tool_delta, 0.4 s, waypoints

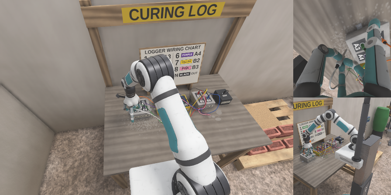R -94 819 573, 4 99 -10, 94 -1 33, 9, tips 0 -13 132, 98 -32 141, 7 8 131, -9 11 132, -89 -29 145. Base. Camera 976, 0 76 64, 100 0 0

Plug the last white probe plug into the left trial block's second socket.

R540552463496496471491t500506496i501499499m500498499r503494496l500500500 B500500500
